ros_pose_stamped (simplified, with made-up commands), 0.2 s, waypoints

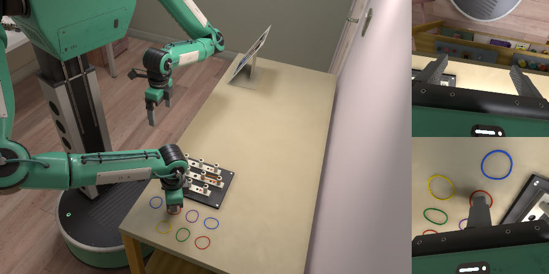R 536 -96 812, 0 0 -100, -76 65 0, 0. L 275 109 920, 0 -1 -100, -30 95 -1, 110. Base. Camera 941 -489 1632, -44 58 -68, 77 64 5
right_pose: {position: {x: 0.5355, y: -0.0963, z: 0.8120}, orientation: {x: -0.417, y: 0.909, z: 0.000, w: 0.000}}
right_gripper: {position: 0.0000}
left_pose: {position: {x: 0.2755, y: 0.1088, z: 0.9205}, orientation: {x: 0.154, y: -0.988, z: 0.005, w: 0.002}}
left_gripper: {position: 0.1100}
base: {forward: 0.0000, left: 0.0000, turn_left: 0.000}

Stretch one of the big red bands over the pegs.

right_pose: {position: {x: 0.5356, y: -0.0959, z: 0.8109}, orientation: {x: -0.412, y: 0.911, z: -0.001, w: 0.001}}
right_gripper: {position: 0.0260}
left_pose: {position: {x: 0.2754, y: 0.1086, z: 0.9204}, orientation: {x: 0.151, y: -0.989, z: 0.005, w: -0.005}}
base: {forward: 0.0006, left: -0.0004, turn_left: 0.000}
